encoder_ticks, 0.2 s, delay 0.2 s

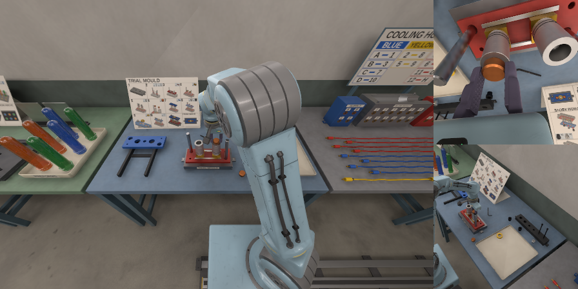R joints -48 24 -30 105 -4 65 -5, 481 201 153, -1 0 -100, 0 100 0, 29. Torso joints 429. Base. Head 0 47. Camera 20 185 616, 68 0 -73, 0 -100 0
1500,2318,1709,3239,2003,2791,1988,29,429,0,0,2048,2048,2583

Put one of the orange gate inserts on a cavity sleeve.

1502,2321,1711,3243,2008,2783,1989,0,429,0,0,2048,2047,2583
